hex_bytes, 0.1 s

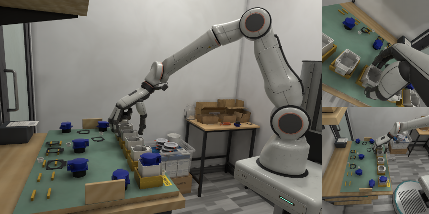R -120 297 925, 1 100 -1, -95 0 -33, 76, tips 21 18 177, 34 114 178, 9 115 178, -14 58 91, -30 55 83. Base. Camera 380, 1 19 98, 100 -5 0

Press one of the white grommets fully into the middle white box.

800800800800800800717800800800800800800800800800800800800800800800800800800
